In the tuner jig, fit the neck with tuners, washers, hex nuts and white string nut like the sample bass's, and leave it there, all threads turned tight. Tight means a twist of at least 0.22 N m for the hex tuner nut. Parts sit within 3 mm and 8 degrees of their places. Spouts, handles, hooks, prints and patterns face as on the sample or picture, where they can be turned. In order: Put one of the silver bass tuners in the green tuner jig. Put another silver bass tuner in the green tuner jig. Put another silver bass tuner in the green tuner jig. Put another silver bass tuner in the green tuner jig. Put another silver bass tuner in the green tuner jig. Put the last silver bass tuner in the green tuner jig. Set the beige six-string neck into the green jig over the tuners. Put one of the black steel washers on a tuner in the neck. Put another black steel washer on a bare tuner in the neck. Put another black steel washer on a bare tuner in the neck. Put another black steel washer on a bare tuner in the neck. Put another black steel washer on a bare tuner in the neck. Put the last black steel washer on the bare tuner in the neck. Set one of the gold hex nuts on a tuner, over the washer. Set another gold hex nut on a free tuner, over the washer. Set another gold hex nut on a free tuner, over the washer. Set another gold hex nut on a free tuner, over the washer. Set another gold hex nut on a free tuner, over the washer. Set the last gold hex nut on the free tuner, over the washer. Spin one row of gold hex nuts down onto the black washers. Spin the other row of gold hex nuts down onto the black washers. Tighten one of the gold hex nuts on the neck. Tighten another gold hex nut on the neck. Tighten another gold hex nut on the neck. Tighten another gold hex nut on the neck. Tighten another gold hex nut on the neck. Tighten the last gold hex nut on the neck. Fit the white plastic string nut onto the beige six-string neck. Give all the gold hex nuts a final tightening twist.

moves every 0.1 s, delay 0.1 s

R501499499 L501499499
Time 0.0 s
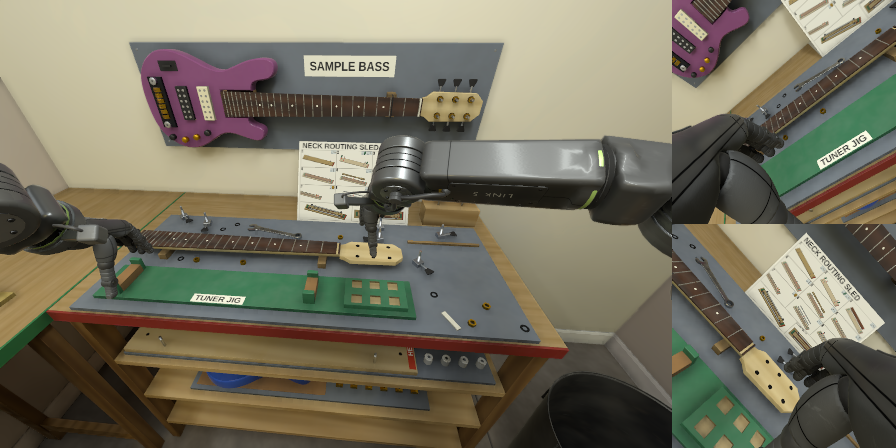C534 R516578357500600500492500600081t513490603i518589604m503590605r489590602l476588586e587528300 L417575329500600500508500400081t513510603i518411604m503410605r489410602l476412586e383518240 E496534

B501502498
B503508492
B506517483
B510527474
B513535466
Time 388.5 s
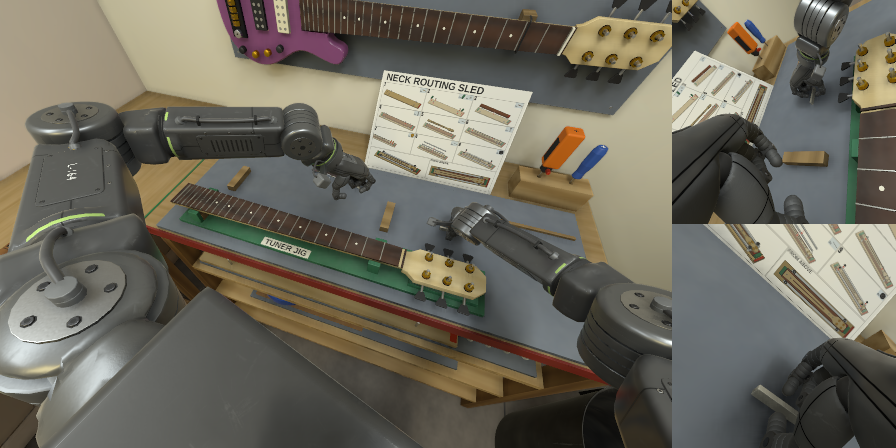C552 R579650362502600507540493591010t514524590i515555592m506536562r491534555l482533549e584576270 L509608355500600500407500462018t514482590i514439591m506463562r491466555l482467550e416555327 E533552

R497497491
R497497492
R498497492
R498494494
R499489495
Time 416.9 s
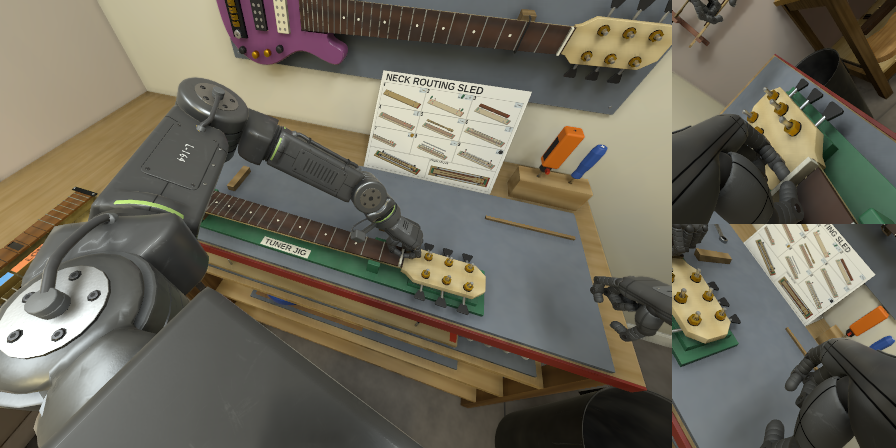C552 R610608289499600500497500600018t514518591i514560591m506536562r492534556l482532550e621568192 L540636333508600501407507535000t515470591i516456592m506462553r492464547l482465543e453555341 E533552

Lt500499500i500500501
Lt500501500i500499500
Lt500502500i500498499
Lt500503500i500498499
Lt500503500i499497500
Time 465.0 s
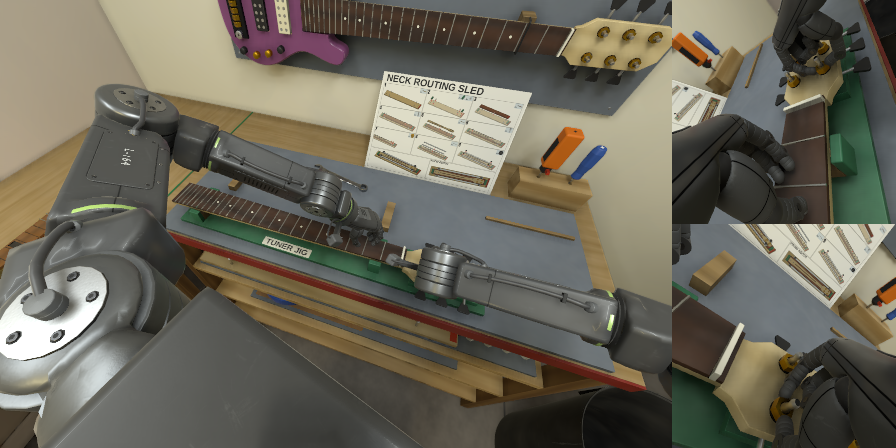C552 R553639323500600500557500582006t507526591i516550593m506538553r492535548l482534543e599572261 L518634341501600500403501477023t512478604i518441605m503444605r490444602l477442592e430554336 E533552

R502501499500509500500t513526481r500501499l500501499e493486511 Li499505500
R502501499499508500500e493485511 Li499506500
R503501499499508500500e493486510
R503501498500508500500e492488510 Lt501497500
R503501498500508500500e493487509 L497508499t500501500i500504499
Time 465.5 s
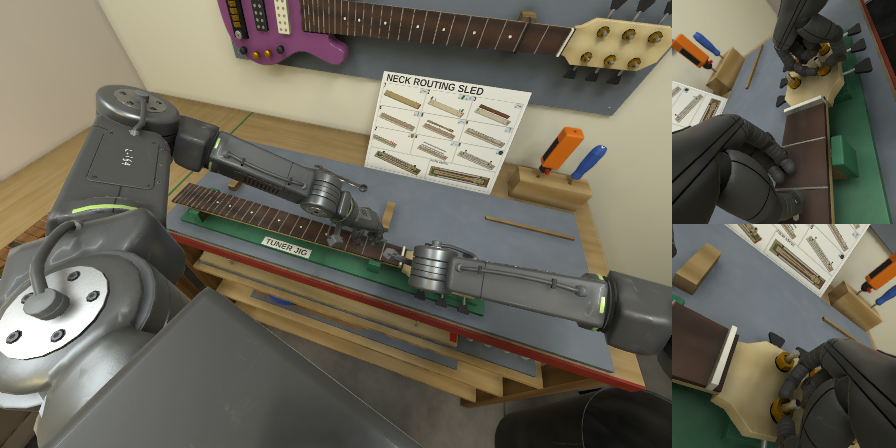C552 R552639323500600500565500576005t506526591i516550593m506538553r492536547l482535542e596567265 L519634341501600501403501477016t513473604i518444605m503444605r490444602l477442592e430554336 E533552

R503501498500507500500t515526480 Lt500504501
R501500499500500500500e500500500 Lt500505501i500505499
Re502505497 L498508499t499506501
Lt499507502i499505500
Rt516526479i506476479 Lt499507502i499505500
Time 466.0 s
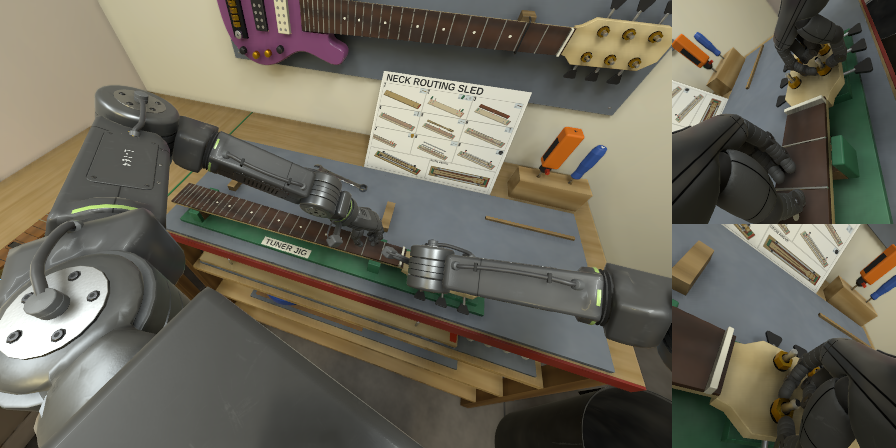C552 R552639323500600501567500574005t506526591i516550593m506538553r492536547l482535542e595564267 L518634341501600501403502477016t513473603i518444605m503445605r490444602l477442592e429555335 E533552

R501500499500500500500 Lt499508502
Rt512524483i504478482
R501499499t507511495i501489494 Lt500509501
Rt500499500i501500500e499495502
Ri500501500 Lt500510501
Rt500498500i500502500 Li500503499
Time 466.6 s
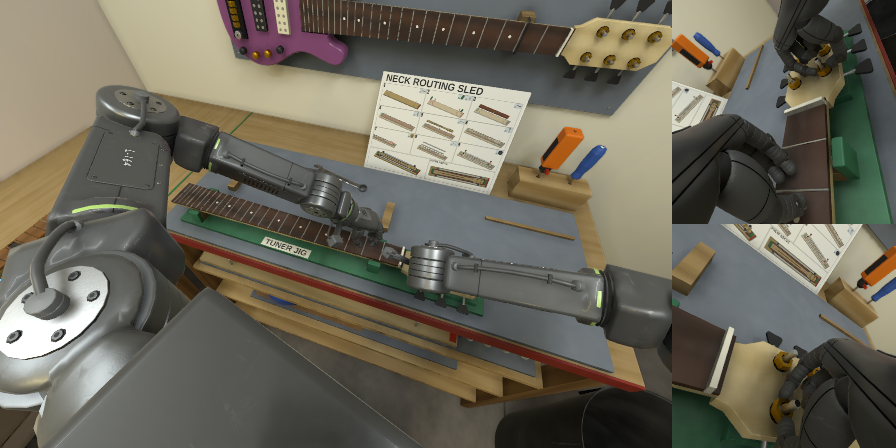C552 R552639323500600501567500575006t506525592i516550593m506538553r492536547l482535542e595565267 L518634341501600501403501477018t513476604i517445605m503445605r490444602l477442592e429555335 E533552

R500493500t500497500i499503500
R499485500t501495499i500505499
R499478500t504496499i499506499m500499504r500498502l500499501e503482501 Lt500507502i500502500
R499475500500499500500t506498499i499504499m500498506r500498505l500498504e502477502
R504481499500491500500t506501500m500499507r500499504l500499503e510476495 Lt501506502
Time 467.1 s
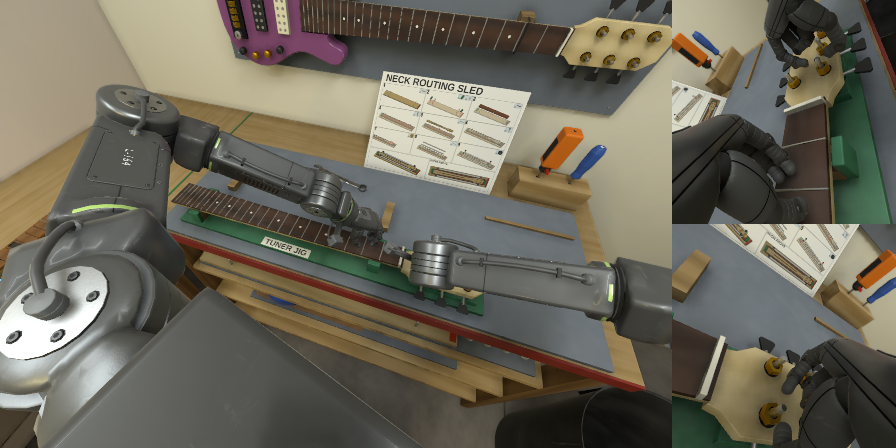C552 R552634323500600501567500574014t508520591i515557592m506537555r492534548l481534543e595561267 L518634341500600501403501477021t512479604i517446605m503445605r490444602l477442592e429554336 E533552

R509489497499479500500m500500505r500500503l501499505e517480487 Lt501505501
R515497495499470500500t502501500m500501504r500501504e527483477 Lt501505501i500501499
R518500493499465500500t501501500l501500503e528486473 Lt501505501i501500499
R518500493500463500500r500500502e528487472 Li501499500
R518500494500462500500r500500501l500500501e525486471 Li500498500
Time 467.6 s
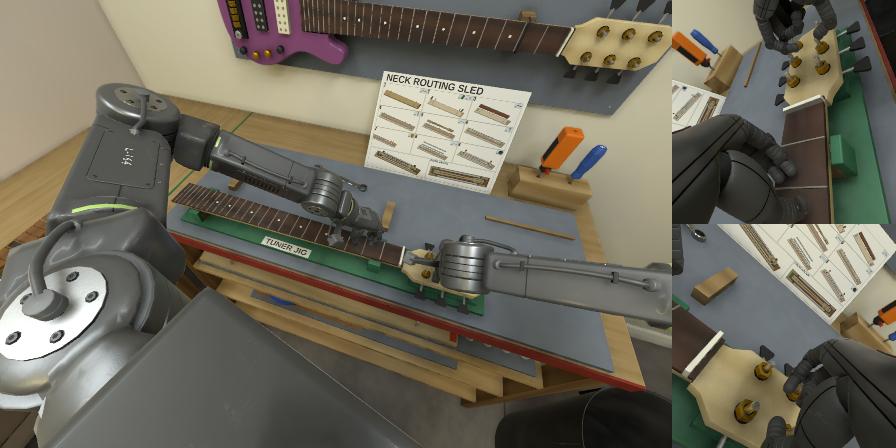C552 R557630321500600500539500592014t513521591i515558592m506537562r492535554l482533549e602553262 L518634341499600500403500477020t512478604i518447604m503445605r490444602l477442592e430554336 E533552

R517501494500463500500t501500500r500499501e522484473 Lt502504501i500498501
R517501494500464501500e516483478
R513507495500473501500 L498508500
R508516497500484501500 Lt502503501
R503522499 Li499498500
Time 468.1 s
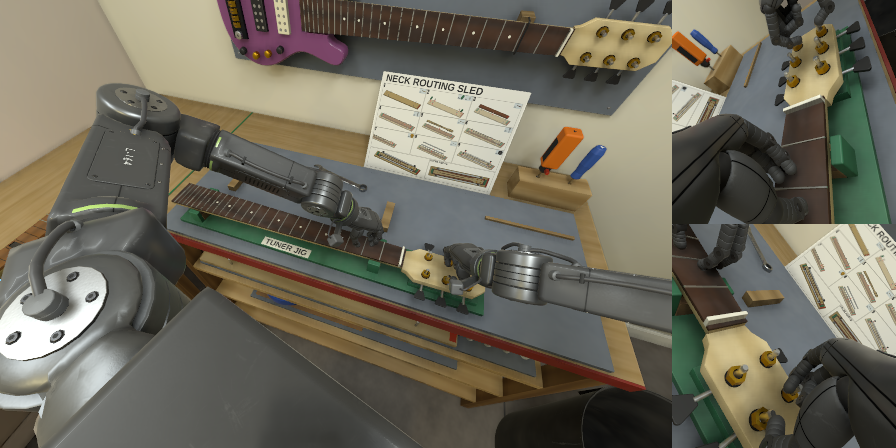C552 R563632319500600500492500600013t514521591i515558592m505537562r492534555l482533550e610547252 L518634341499600501403500477021t512478604i518446605m503445605r490444602l477442592e430554336 E533552

R500523500500498500500
R499517500 Lt503502501
R499510500
Li500498501
hold
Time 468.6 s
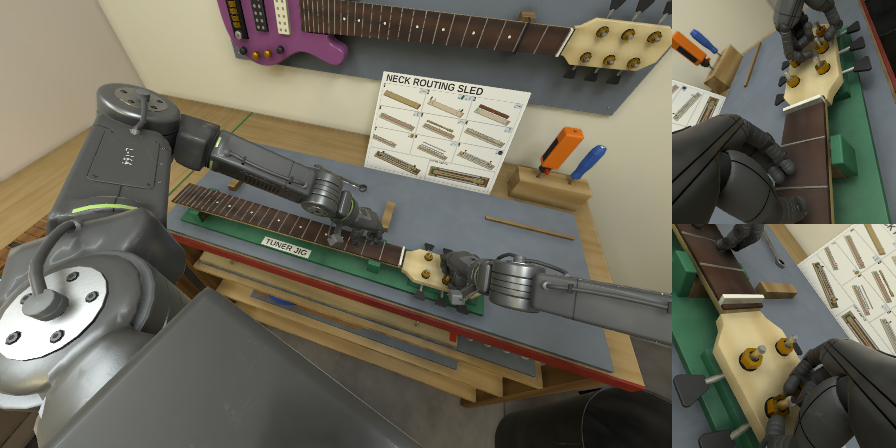C552 R564639319500600500489500599013t514521591i515558592m505537562r492534555l482533550e611553252 L518634341499600500403499477021t512478604i517445605m503445605r490444602l477442592e430554336 E533552

Lt503502501
Lt503501501
Rt500504500i500495500
Rt500505500 L498508500i501498500
R500501500i500495500 Lt503501501
Rt500498500i501495500 Li501498501
Ri501495500 Lt503501501
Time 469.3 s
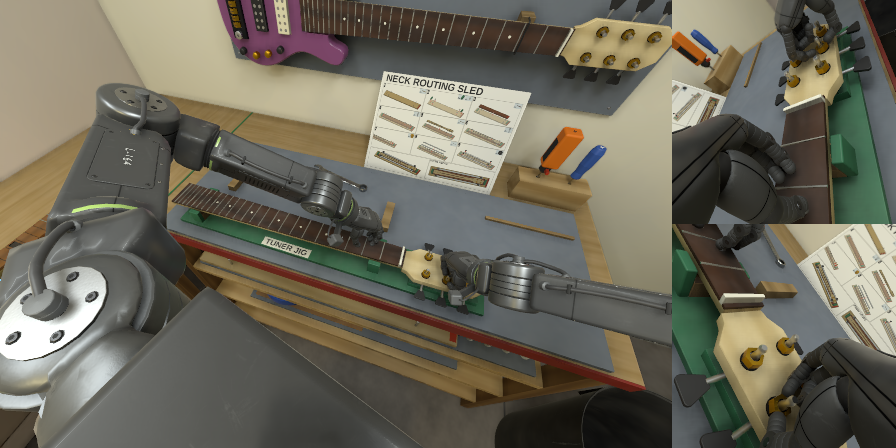C552 R564639319500600500489500599008t514524591i515553592m506537562r492534555l482533550e611553252 L518634341499600501403500477021t513478605i518444605m503445605r490444602l477442592e430554336 E533552

hold
R500500500500502500500t501508496i501493495m500500499r500500499 L498508499i500499500
R501500499500507500500t502519491i503485489m500500497r500500498l500500498
R501500499500512500500t503526485i505479482r500500497 Lt502500500
R501500499500518500500i505478482m500500497l501500498
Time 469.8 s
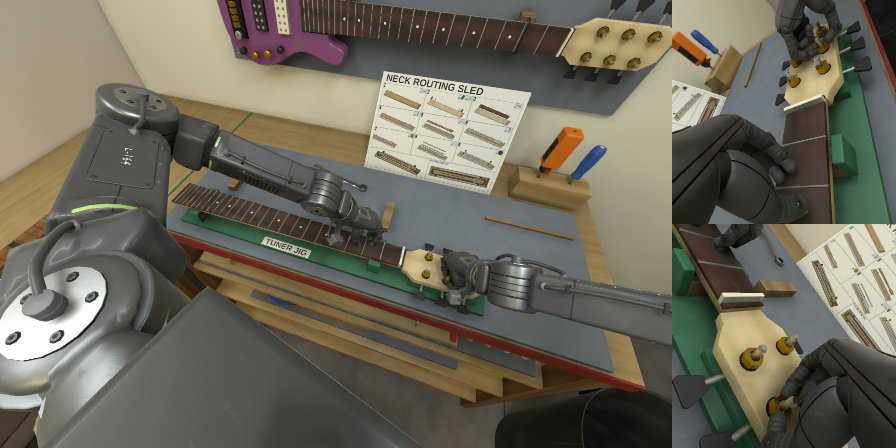C552 R563639319500600500491500600006t514524590i515549592m506537561r492534554l482533549e611554252 L518634341500600500403500477021t513477605i518444606m503445605r490444602l477442592e430554336 E533552

R501500499500522500500t504526484i506476481m500500497r500500498l501501498e496511504 Li499500500
R501500499500525500500r500500498
R501500499500526500500i505476479m500500497r500500498l500500498
R501501499500526500500 Li499501500
R501501499500524500500i506475479m500500498r500500498l500500498e492510509
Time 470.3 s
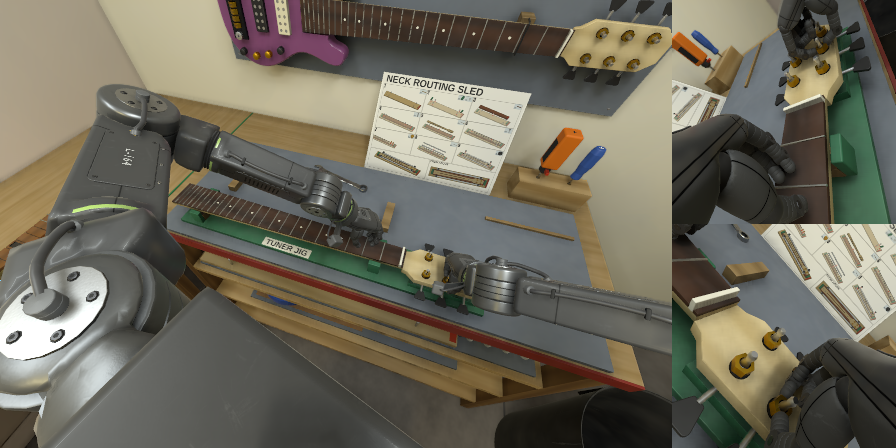C552 R564639319500600500520500598005t512526591i516550593m506537556r492534551l483534546e610558253 L518634341500600501403500477020t512477605i518443605m503445605r490444602l477442592e430554336 E533552

R501501499500519500500t507525483m500500498r499500498
R502501499500514500500 Li500501500
R502501499500511500500
R502501499500510500500t509525482m500501499r500501499l500501499 Li500502500
R502501499500509500500 Lt502501500
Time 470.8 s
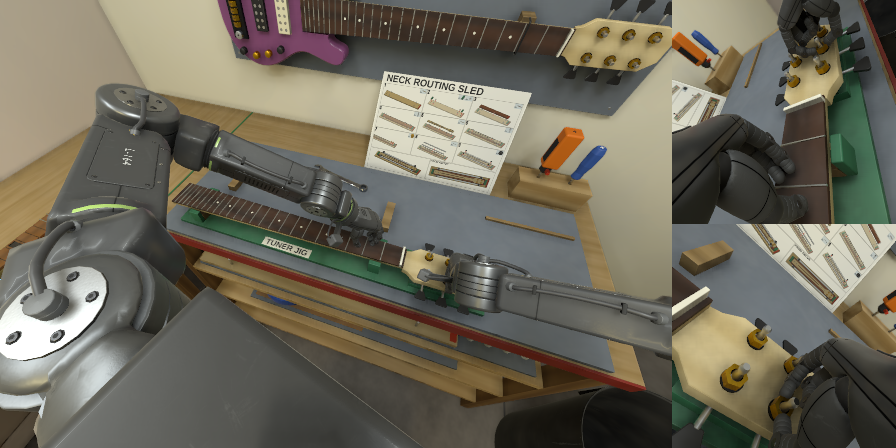C552 R564639319500600500544500590006t510526591i516550593m506537554r491533549l482534544e607561256 L518634341500600500403500477020t513477605i517444605m503445605r490444602l477442592e430554336 E533552

R502501499500509500500 Li500502500
R502501499500509500500
R502501499500509500500e495500506
R502501499499509500500t510525482r500501499l500501499
R502501499499509500500e493495509
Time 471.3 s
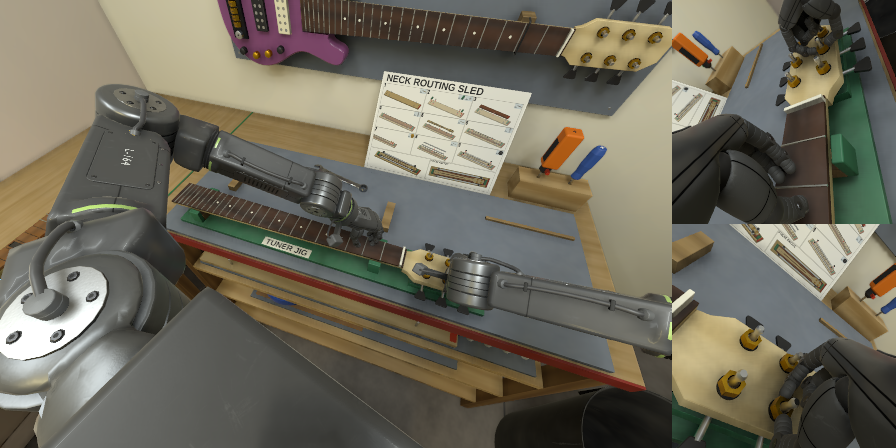C552 R564639319500600500555500584006t509526591i516550593m506538553r492534548l482535543e606563257 L518634341501600501403501477021t513478604i518444606m503445605r490444602l477442592e430554336 E533552

R502501499500509500500e493494509 Lt502500500
R502501499500509500500
R502501498500509500500t512526481i506475479r500501500e494493508
R502501498500508500500 Lt502499500
R502501498500508500500e494495507
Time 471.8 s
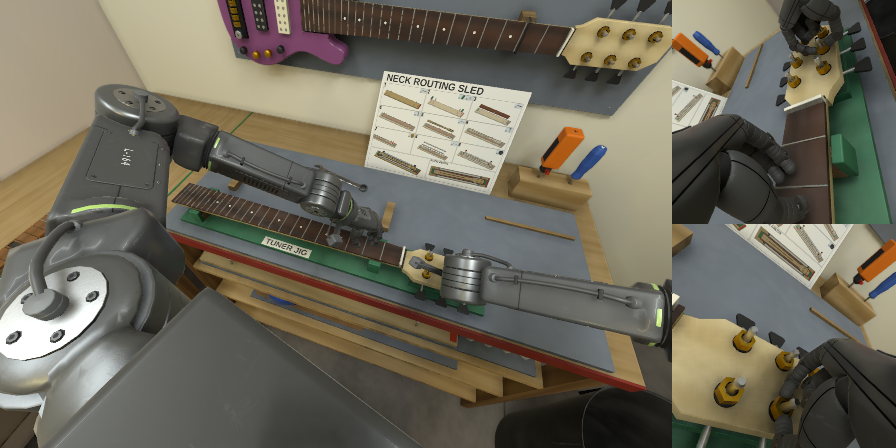C552 R563639319499600500564500577006t509526591i516550593m506538553r492535547l482536543e603560260 L518634341501600501403501477021t513478604i518444605m503445605r490444602l477442592e430554335 E533552

R501500499500500500500e500500500
Li500502499
hold
Lt501498501
hold
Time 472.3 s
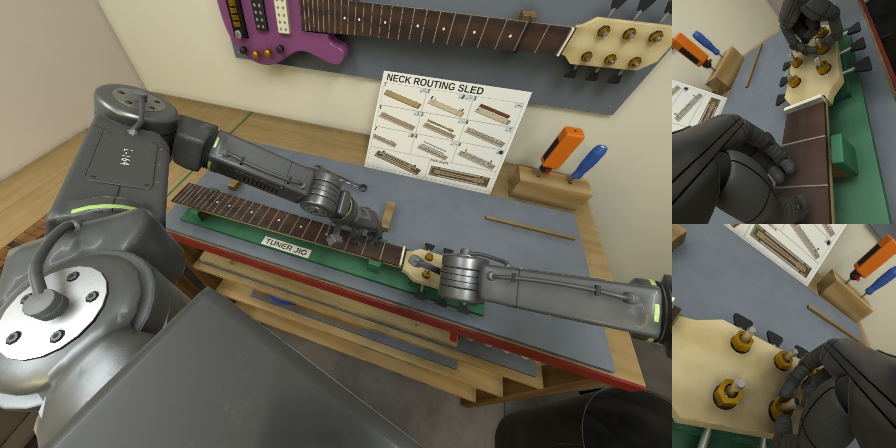C552 R563638319499600500565500576006t509526591i516550593m506538553r492536547l482536542e603559261 L518634341500600500403501477020t513478604i518445605m503445605r490444602l477442592e429554335 E533552

Rt511525484i504477482
Rt507512494i502488493 Li500499501
R501499499t500499500i499500500e498494503
R500499500i499501500
Rt498498500i498502500 Lt502500500i500498500
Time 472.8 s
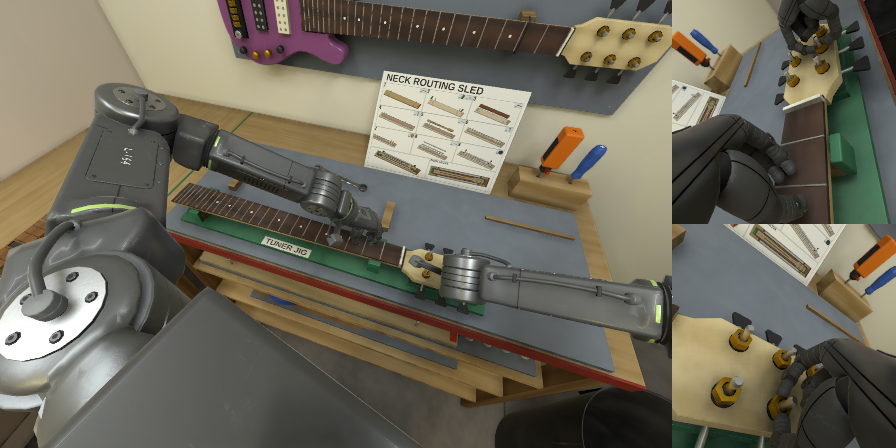C552 R564638319499600500566500576006t510526591i518550593m506538553r492536547l482536542e603559261 L518633341499600501403499477019t512477605i517446605m503444605r490444602l477442592e430554336 E533552

R500494500t499497500i499503500e498490503
R500486500t500496499i499504499e501484501
R500479500t503496500i499506499m500499504r500500503l500499503e502485499
R500476500t504498500i499504499m500500505r500499503e506488495 Li500498501
R502480505500491500500t504500500m500500505r500498506l500499503e507489493
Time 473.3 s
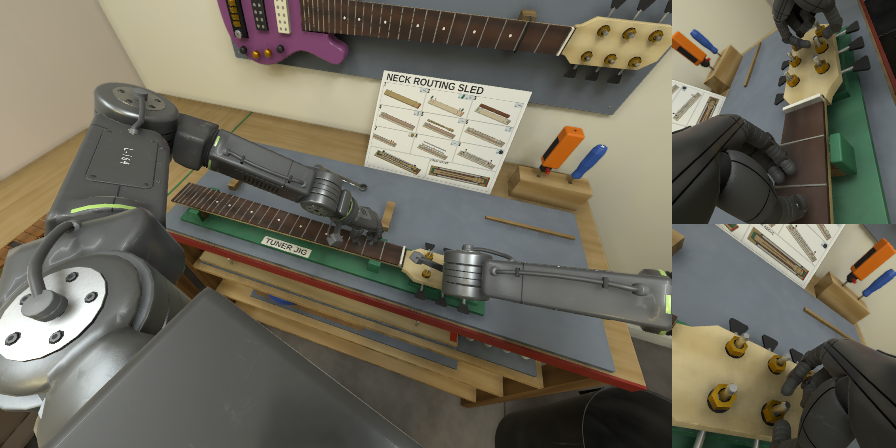C552 R563634319499600500566500575013t509521591i515556592m506538554r492536548l482535543e602554262 L518633341499600501403500477019t512477604i518445605m503445605r490444602l477442592e430554336 E533552

R506489512500479499500t503501499m500500505r500499503l501497503e509488491 Li500497501
R508496519500468499500r500500503l501498503
R510500522500462500500t501501500m500499503r500500502
R510501523500461500500
R510501523500461500500r500500502l500500501e506488492 Lt502501501i500496501
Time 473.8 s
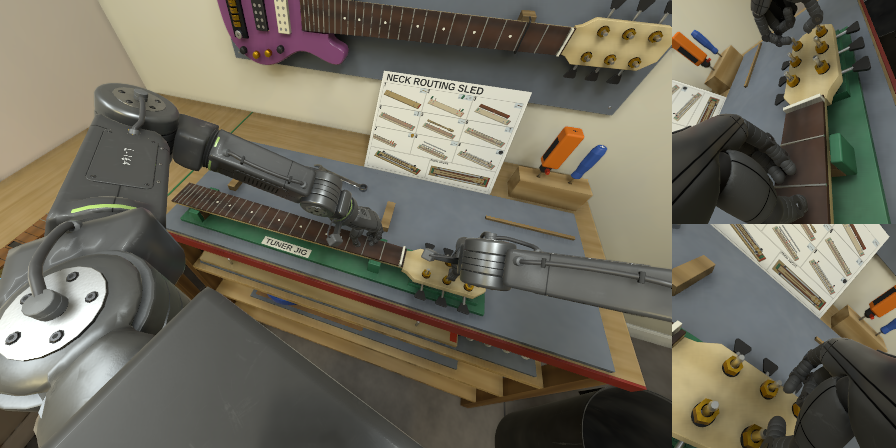C552 R565630324500600500542500591014t514521590i515558592m506537561r492534554l482532548e606550258 L518634341500600500403500477019t512477604i518446605m503445605r490444602l477442592e430554336 E533552

R508507518501469500500l500500501e501495499
R505515511501481501500r500500501l500500501e499502501
R502521504e499512503
R501524500 Li501495501
R501517500
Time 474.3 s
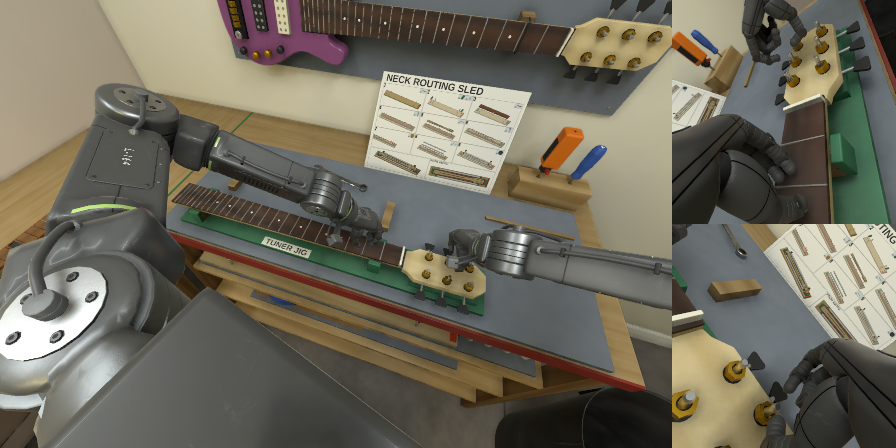C552 R568634330500600500504500600013t514522591i515558592m506536562r492534555l482532549e606549257 L518633341500600501403500477019t513477605i517445605m503445605r490444602l477442592e430554336 E533552

R501511500
hold
Li500495501
hold
hold
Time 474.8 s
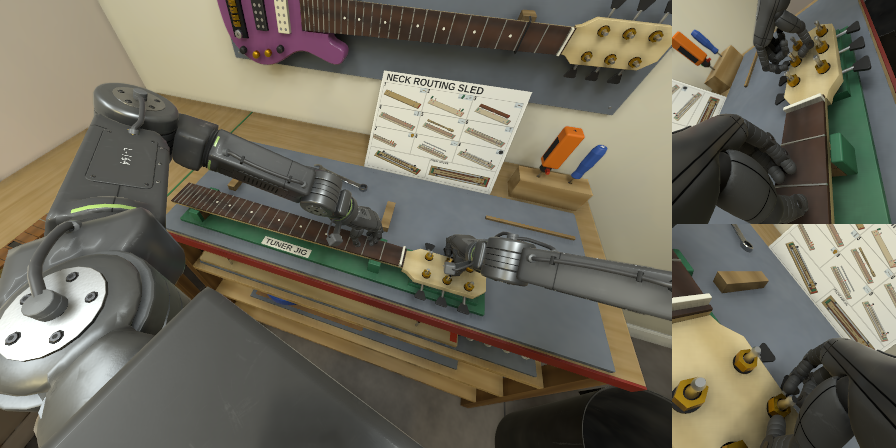C552 R568639330500600500504500600013t514522591i515558592m506536562r492534555l482532550e606553258 L518633341500600501403500477019t513476605i518445605m503445605r490444602l477442592e430554336 E533552

hold
hold
R501500499 Lt502502501
Li500495501
hold
R501500500
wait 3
R500500500t501503500i500496500
R499500500t501505500i500494500
Lt501503500
Rt500499500i501494500
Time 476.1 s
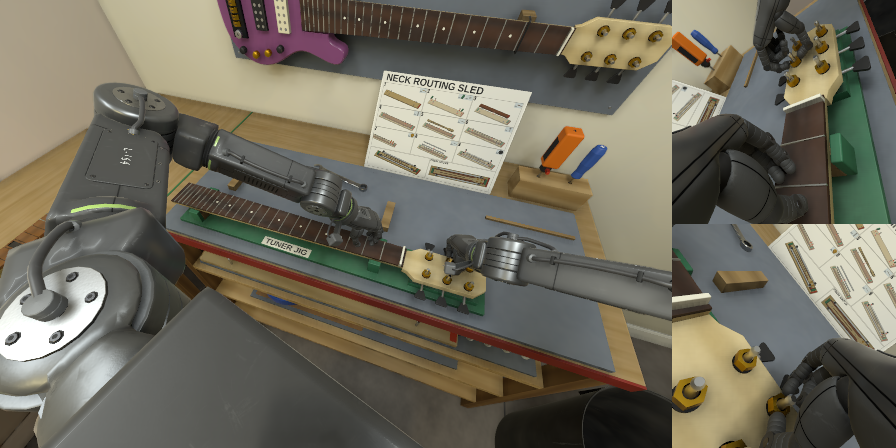C552 R568639330500600500504500600008t514524591i515553592m506536562r492534555l482532550e606553258 L518633341500600501403500477020t513477605i518444605m503445605r490444602l477442592e430554336 E533552

Rt500497500i501494500
Rt500498499i500498499
R500500500500505500500t501510496i502491494m500500499r500500499
R500500499500510500500t502520490i504483487m500500497r500500497l500501498
R500500499500517500500t503526485i505478482l501500498
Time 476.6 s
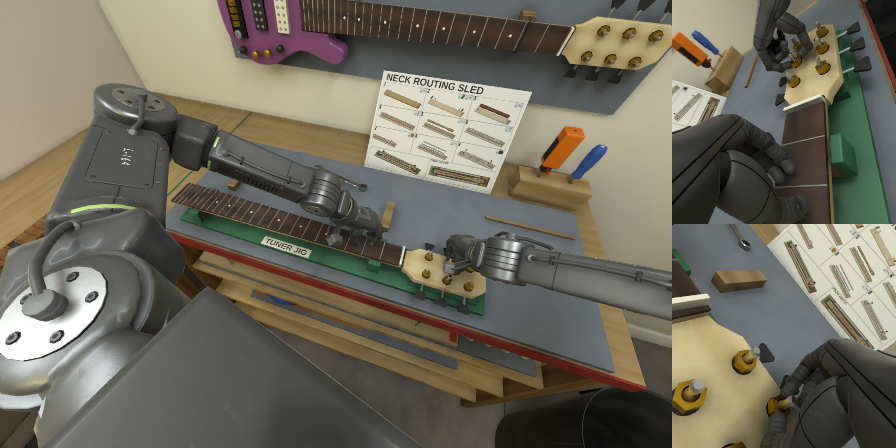C552 R568639330500600500507500600006t514524590i516550592m506536561r492534555l482532549e606553258 L518633341500600500403500477020t513478604i518445605m503445605r490444602l477442592e429554335 E533552

R500500499500521499500m500500497l501501498 Lt502501501
R500500499500524499500t505526483i506476480m500500497r500500498l501501498
R501501499500525500500r500500498l500500498e491509509
R501501499500526500500m500500497r500500498l500500498
R502501499500525500500
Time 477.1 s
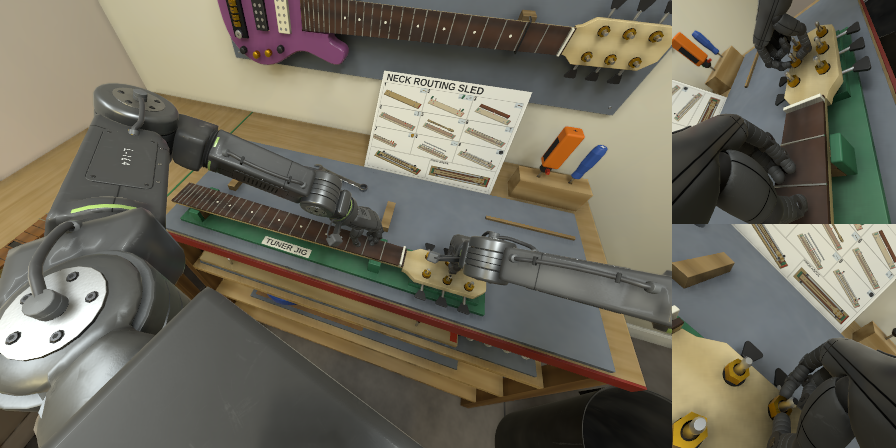C552 R568638330500600500536500593005t510526591i516550593m506537557r492534551l483533546e605557259 L518633341500600501403500477020t513477604i518444605m503445605r490444602l477442592e430554336 E533552

R502501499500521500500m500500498r499500498l500500498
R502501499500516500500
R502501499500512500500t511525482m500501498r500501498l500501499 L500508499t501503501
R503501498500510500500
R503501498500510500500e495500505
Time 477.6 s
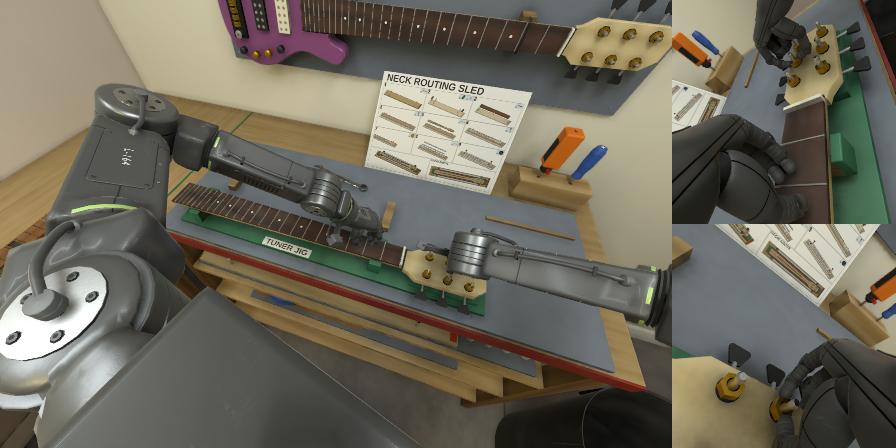C552 R568638330500600500558500582005t507526591i516550593m506537554r492535548l482534544e602559262 L518634341500600500403500477020t513476604i518444605m503445605r490444602l477442592e430554335 E533552

R503501498500509500500
R503501498500509500500t513525481r499501499l500501499
R503501498500509500500
R502501498500510499500
R502501498500510500500
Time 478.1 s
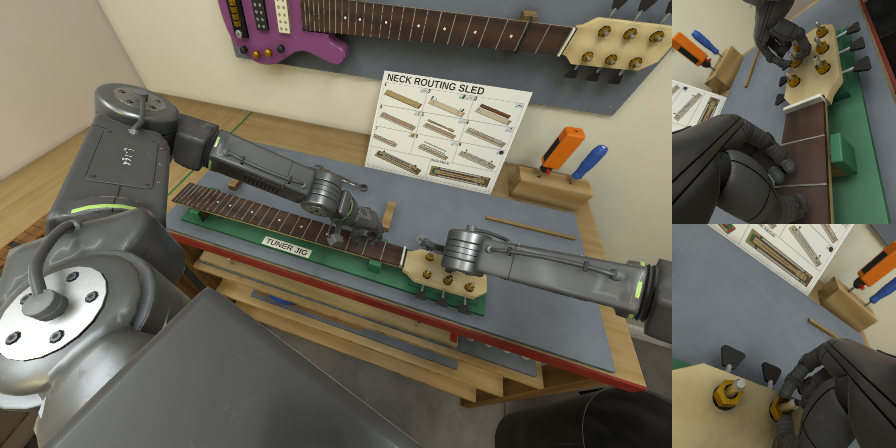C552 R568638330500600500567500574005t507526591i516551593m506538553r491536547l482535543e600560263 L518633341500600500403500477020t513477604i518444605m503445605r490444602l477442592e430554335 E533552

R502502498500510500500 Li500496501
R501500499500498500500
Rt515525480
hold
hold
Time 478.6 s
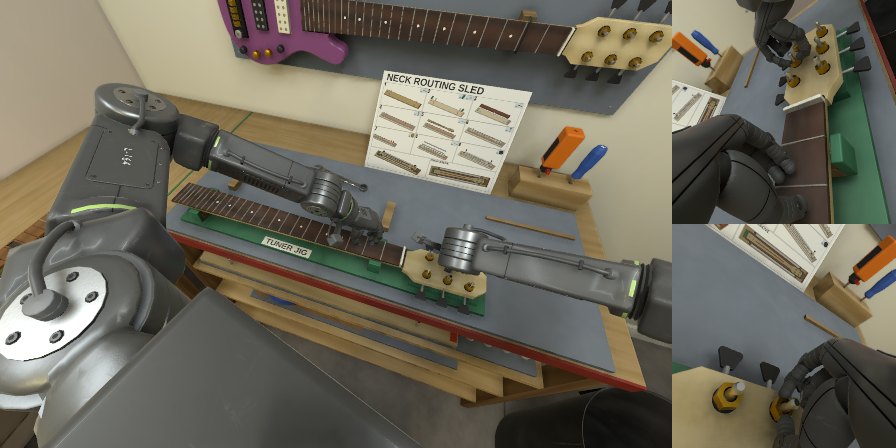C552 R568638330500600500568500573005t507527591i516551593m506538553r491536547l482535543e599560264 L518633341500600500403500477020t513477604i518445605m503445605r490444602l477442592e430554335 E533552

hold
Rt510517490i502483489
R501499499t502503499i500497499
Rt500499500i500501500
R501498499t500498500i500502500
R501491500t500497500i500503500 Li500495502
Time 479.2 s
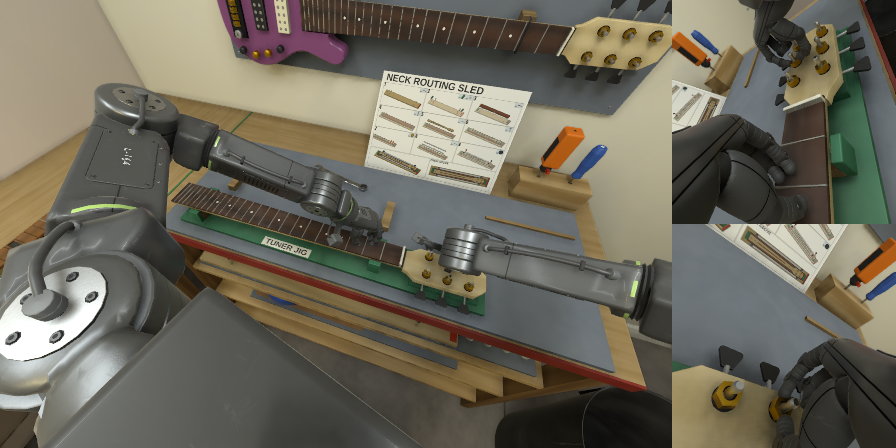C552 R568638330500600500568500573006t507526591i516551593m506538553r491536547l482535543e599560264 L518633341500600500403500477020t512477604i518445605m503445605r490444602l477442592e430554336 E533552

R501484500t500497500i500503500e502488500
R501477500t502495499i499506499m500499503r500500501l500499502e502481500
R501477499500498500500t504497500i498504499m500499506r501497503l500499503e503479499 Lt502501501
R502482496500489500500t505499500i498502499m500499506r500498505l500498505e510479492
R504492491500477500500t504501500m500500505r500499503l500499503e517485484
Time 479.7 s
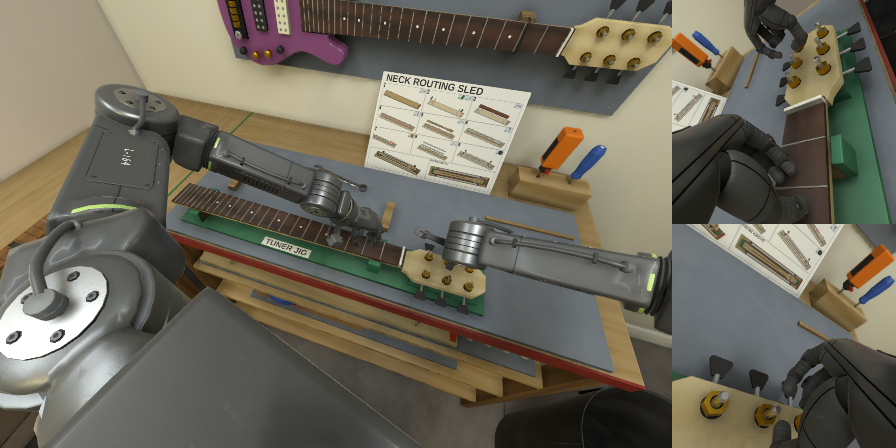C552 R568632330500600500568500573014t509521591i515557592m506536556r491535549l482534544e600556264 L518634341501600501403501477020t512478605i517446606m503445605r490444602l477442592e430555336 E533552

R506497488500469500500m500500504r500500502l500500502e523489477
R507500487500465500500t502501500r500500502l501500501e524489473 Li500494500
R507500487500464501500l501500501e522489473 Lt502501500
R507500487500463501500r500500502l500500501e519488475 L499508500
R506501486500463501500r500500502l500500501e516486477 Li501495500
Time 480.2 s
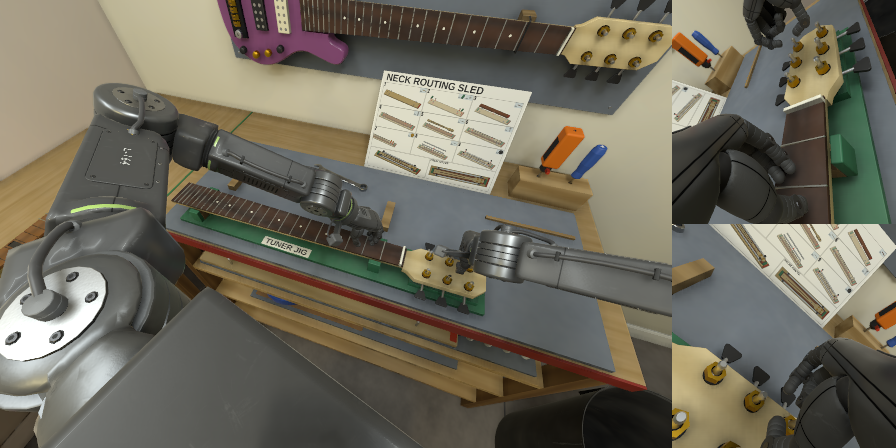C552 R570629326500600500535500594013t514522591i514557592m506536562r492534553l482533548e608550256 L518633341500600501403500477020t512477605i517444606m503445605r490444602l477442592e430554336 E533552

R506500487500464500500l500500501e513485480
R506501486500464500500e510487483 Li501496501
R506501486499464500500e507486487
R506501486499463501500e500480496 Li500498501
R506501487500464501500e491468506 Li500498501
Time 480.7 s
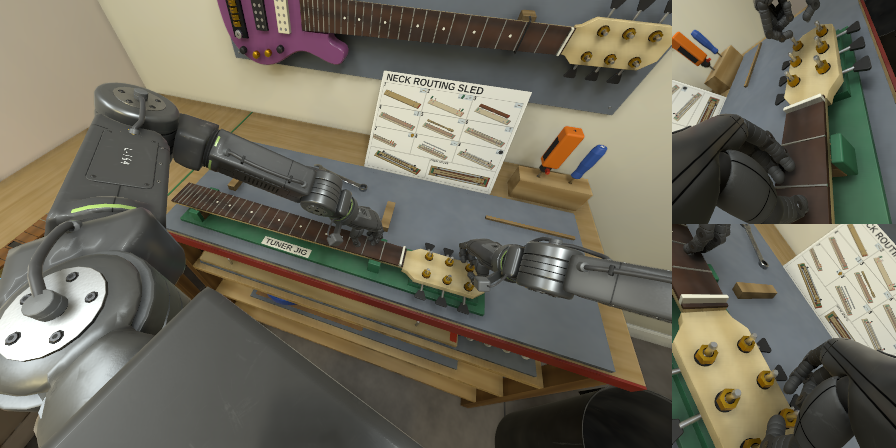C552 R572630321500600500483500599013t514522591i514557592m506536562r492534555l482533549e613544248 L518633341500600501403500477021t513477604i518442605m503445605r490444602l477442592e430554336 E533552

R507499491501469500500e496482502 Li500499501
R506499494502475499500e506505491
R504499494501478500500e515526480
R502505492500482501500e515534480 Li500499500
R501513494500488501500
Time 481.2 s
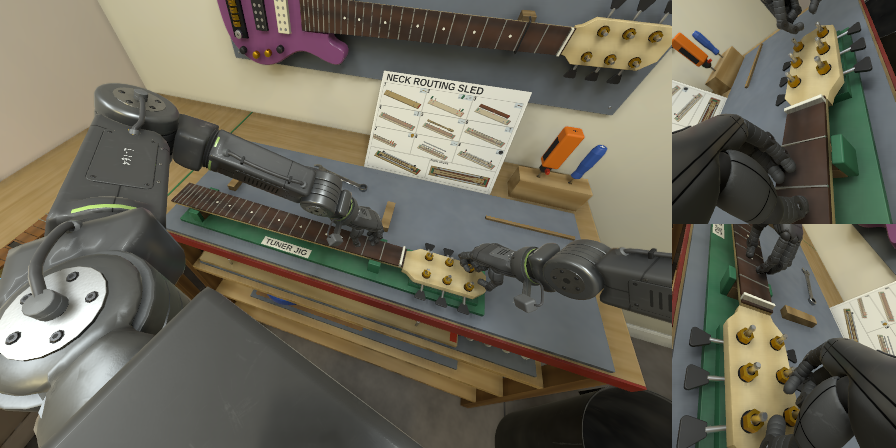C552 R574630317501600500444500583013t514522591i514557592m506536562r492534555l482533549e614541245 L518633341500600500403501477022t513478605i518443606m503445605r490444602l477442592e430554336 E533552

R501520497 Lt502499500i499500500
R500523499 Lt502499500
R499520500500499500500
hold
Lt502498500
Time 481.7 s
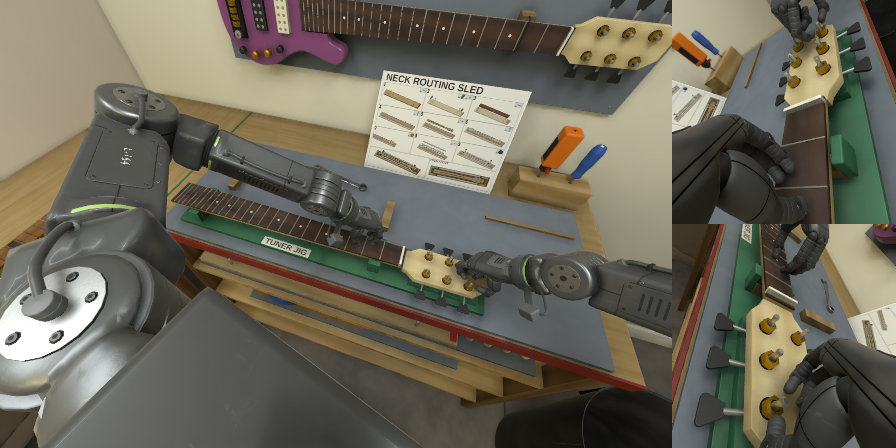C552 R574637315500600500436500577013t514522591i514557592m506536562r492534555l482533549e616551243 L518633341500600501403500477022t512478604i517443605m503445605r490444602l477442592e429554336 E533552

Li500501500
hold
hold
Lt502497500i500502500
hold
hold
R499500500 Lt503497500
Li500503500
Lt503496500
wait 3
R500501500t501505500i501494500
Lt503495499i500504499
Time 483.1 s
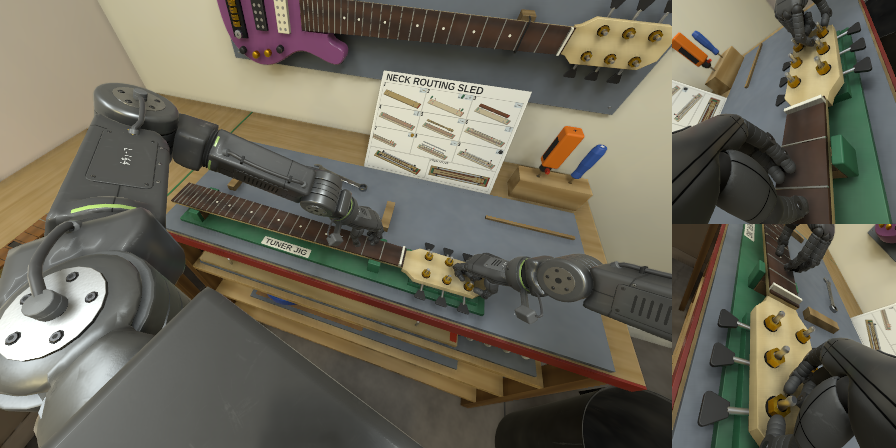C552 R574638315500600500436500576013t514522591i514557592m506536562r492534555l482533549e616552244 L518633341500600501403500477021t513478605i518443606m503445605r490444602l477442592e429554336 E533552

Ri501494500
Rt500498499i501494499
Ri500498499
R499501500500501500500t501509495i502491494m500500499r500500499
R500500500500505500500t502519491i504483488m500500497r500500498l501500498e498495504
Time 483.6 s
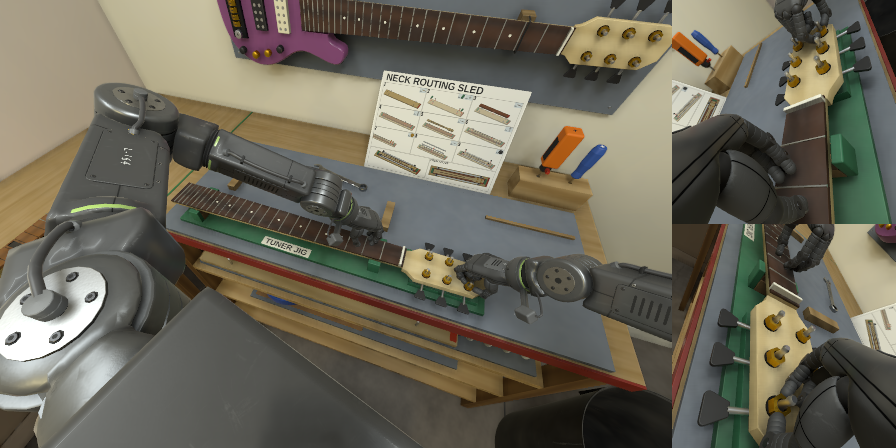C552 R574638316500600500436500576008t514523591i515550592m506536562r492534555l482533549e616552244 L518633341500600501403500477020t513477604i518445605m503445605r490444602l477442592e430554336 E533552

R500500500500511500500t503525485i505478482r500500497e497489506
R500500499500517500500m500500497e497487506
R500500499500521500500t504525484i505476481m500500497r500500498l500500498 Lt502495499i500502500
R500501499500523500500r500500498
R500501500500525500500m500500497r500500498l500500498
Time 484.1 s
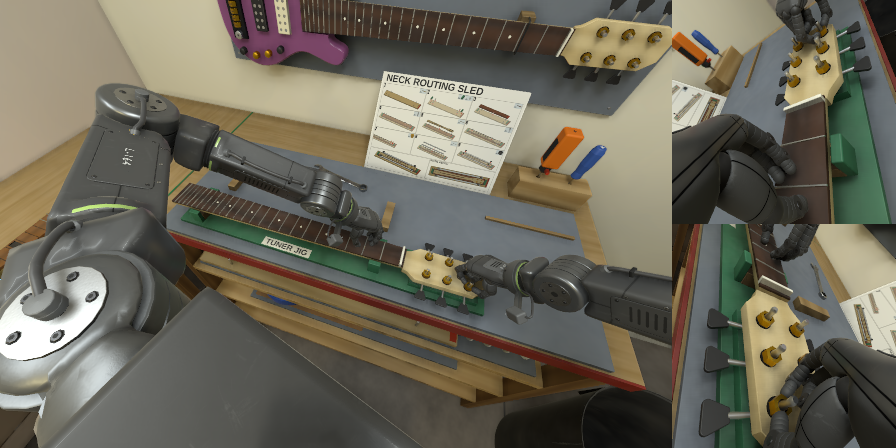C552 R574639315500600500448500585005t513526590i516550592m506536558r492533552l482533547e615550245 L518634341500600501403500477020t513477604i518445605m503445605r490444602l477442592e430554336 E533552

R501501500500527500500 L499508499
R501501501500527500500t508525483i505475480m500500497r500500498l500501498 Li500501500
R502501501501527500500
R502501501501526500500 Lt502494500
R502501501501522500500t511525482i505475479m500501499r500501499l500501499 Li500501500
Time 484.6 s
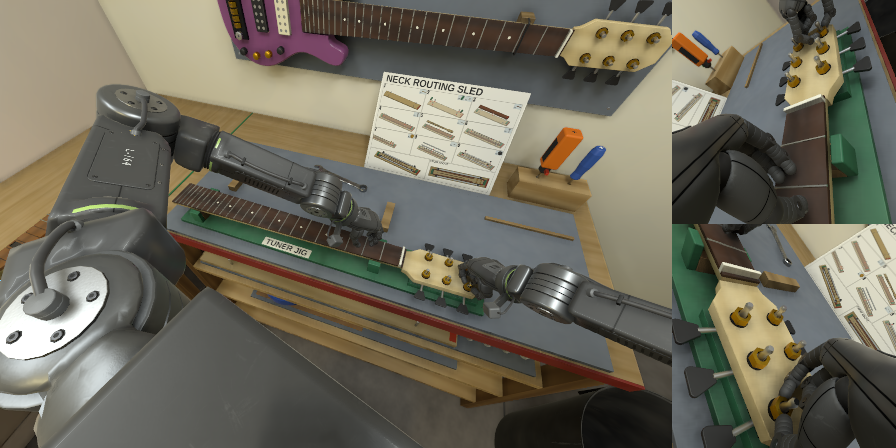C552 R574639315500600500480500598005t508526591i516551593m506536554r492533549l482534544e618561238 L518634341500600501403501477020t513477604i518445605m503445605r490444602l477442592e430555336 E533552

R502501501500517500500 Li500501500
R503501501500512500500
R503501500500510500500 Li500501499
R503501500500510500500t513525481r500501499l500500499e499503502
R503501500500510500500 Lt503496499
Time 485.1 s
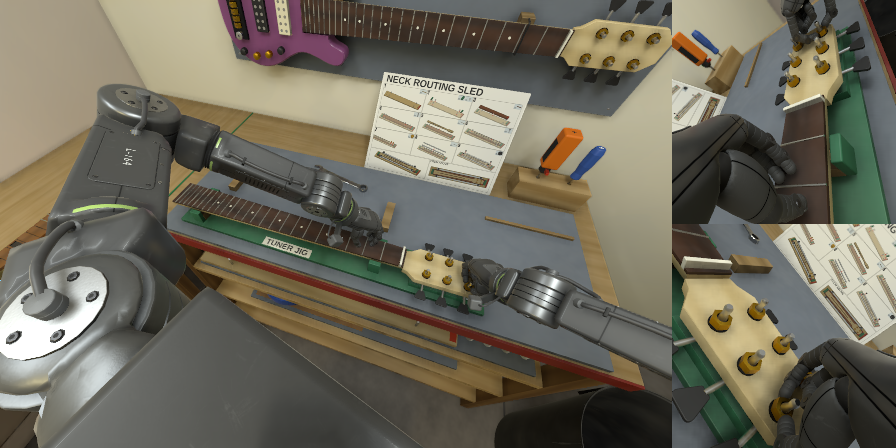C552 R574639316500600500503500600005t506526591i516551593m506537553r492534548l482535543e618567237 L518634341500600501403500477018t512476605i518445605m503445605r490444602l477442592e431554336 E533552

R503501500500509500500 Lt502497499i500499500
R503501500499508500500 L500508500i500499501
R503501500500508500500t515525481r499501499 Lt502498500i500499501
R503501500500508500500 Lt502498500i500498501
R503502500500508500500
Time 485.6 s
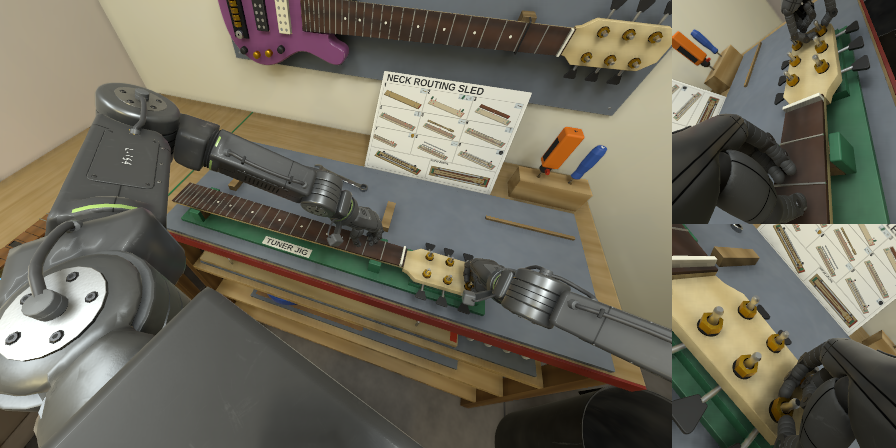C552 R575638315500600500514500599005t506527591i516551593m506537553r492535547l481535542e617567238 L518634341500600501403500477017t513476604i518446605m503445605r490444602l477442592e430554336 E533552

R501500500500500500500 Lt502499501i500497501
hold
R501500500500497500500 Li500496501
hold
Lt502499500i500496501
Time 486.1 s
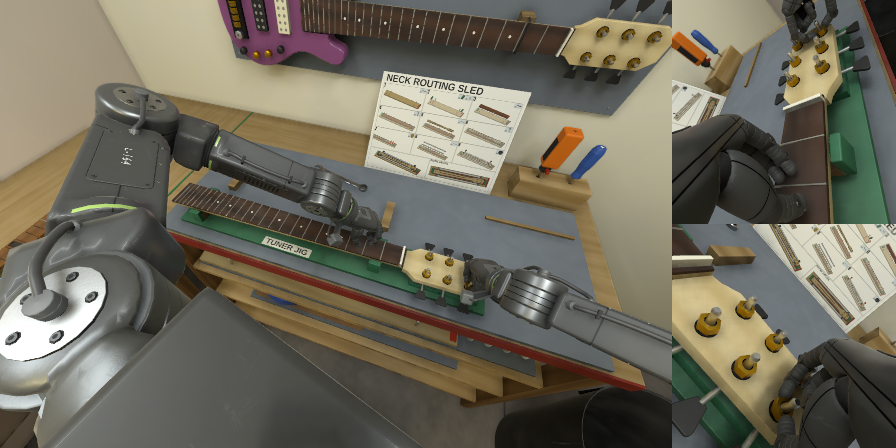C552 R574638315500600501515499599005t507527591i516551593m506537553r491536547l481535542e617568238 L518634341500600501403500477018t513476605i518446605m503445605r490444602l477442592e430554336 E533552

hold
Lt502500500
Li500496501
Li500495501
hold
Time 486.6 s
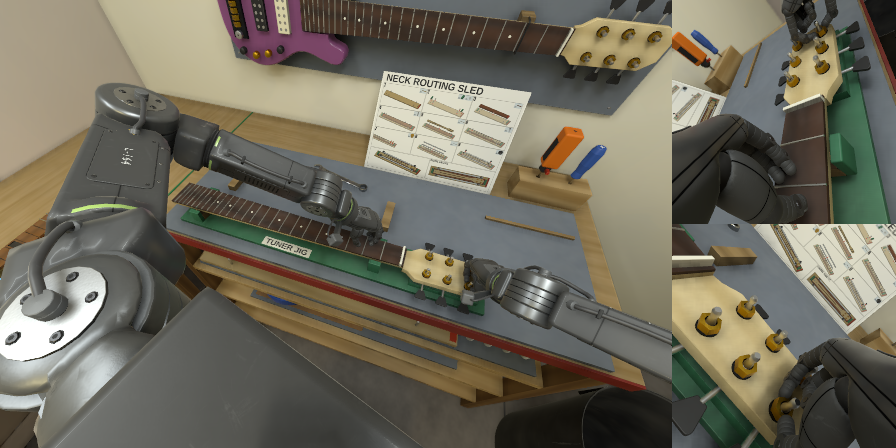C552 R574638315500600501514499599005t507527591i516551593m506537553r491536547l481535542e617567238 L518634341500600501403500477019t513476604i518446605m503445605r490444602l477442592e430554336 E533552

hold
hold
Li500494501
Lt503500500
Lt503501500
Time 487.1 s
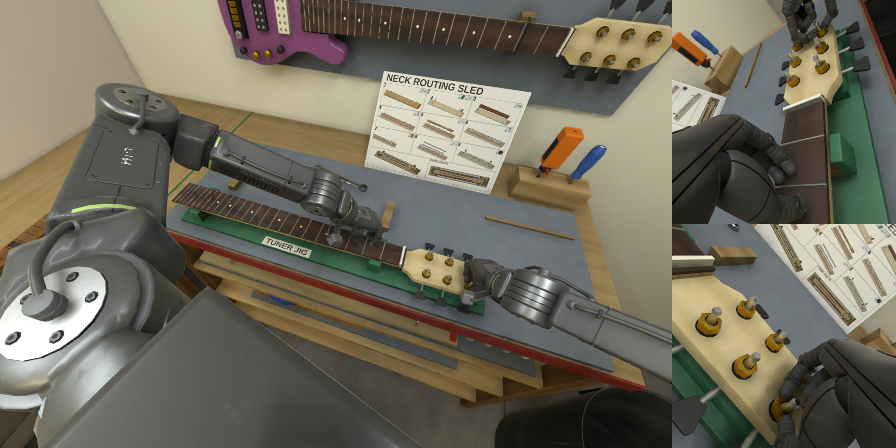C552 R574638315500600501514500599005t507527591i516551593m506537553r491536547l481535542e617567238 L518634341500600501403500477019t513476604i518445605m503445605r490444602l477442592e430554336 E533552

hold
Li500494501
Li500493501
Lt503501501
hold
